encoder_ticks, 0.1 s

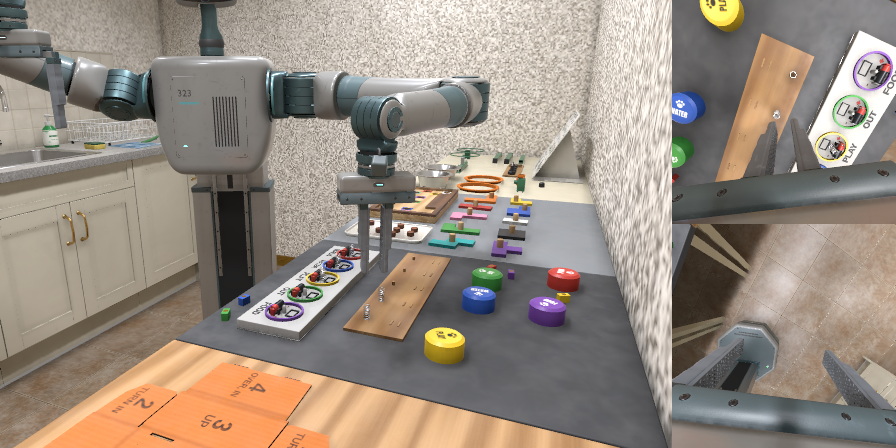R joints 128 56 -99 123 -60 97 -112, 441 -279 316, 0 0 -100, 0 -100 0, 128. L joints 89 61 -92 104 -91 87 -129, 575 389 72, -1 0 -100, 13 -99 0, 23. Torso joints 693. Base. Camera 1416 322 387, -96 0 -27, 0 100 0
3504,2683,918,3450,1363,3151,769,128,3055,2740,1003,3236,1010,3041,578,23,693,0,0,2048

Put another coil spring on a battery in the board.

3504,2684,918,3451,1363,3151,769,128,3045,2741,1001,3211,1000,3031,552,23,693,0,0,2048
